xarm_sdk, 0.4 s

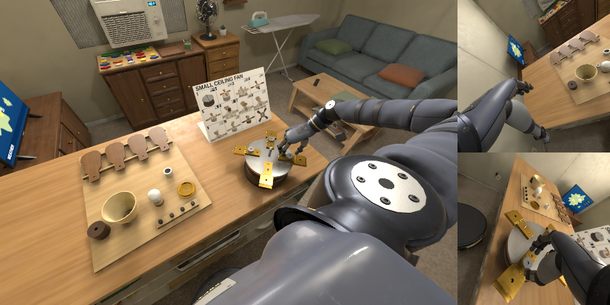R 299 -537 157, 0 0 -100, 57 82 0, 39, tips 14 20 124, 23 74 125, 6 74 125, -10 41 64, -22 40 57. L 380 331 432, 0 0 -100, -100 0 0, 96, tips 15 12 123, 21 -106 124, 4 -106 125, -13 -107 122, -28 -104 102. Base. Head -40 50. Camera 110 -50 714, 49 -41 -77, -64 -77 0
right.set_servo_cartesian([298.9, -537.2, 157.2, -180.0, 0.0, 145.5])
right.set_gripper_position(342)
right.move_thumb(14.4, 20.0, 124.2)
right.move_index(23.4, 73.6, 125.1)
right.move_middle(6.0, 73.6, 125.2)
right.move_ring(-9.8, 40.9, 64.1)
right.move_little(-21.6, 39.6, 57.1)
left.set_servo_cartesian([380.5, 330.9, 431.8, 179.9, 0.0, -90.0])
left.set_gripper_position(850)
left.move_thumb(15.0, 12.0, 123.1)
left.move_index(21.1, -105.7, 124.2)
left.move_middle(4.0, -106.2, 125.3)
left.move_ring(-12.5, -106.9, 121.5)
left.move_little(-28.1, -104.4, 102.2)
base.move(0.0, 0.0, 0.0)
head.move(-39.8, 50.5)

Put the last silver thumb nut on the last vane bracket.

right.set_servo_cartesian([344.4, -456.3, 195.8, -180.0, 0.2, 148.0])
right.set_gripper_position(346)
right.move_thumb(14.4, 20.4, 124.4)
right.move_index(23.4, 74.0, 125.0)
right.move_middle(5.9, 73.8, 125.1)
right.move_ring(-9.8, 39.9, 65.9)
right.move_little(-21.7, 39.6, 59.6)
left.set_servo_cartesian([379.9, 331.5, 431.9, 180.0, 0.0, -90.0])
base.move(0.1, 0.0, 0.0)
head.move(-39.8, 50.4)
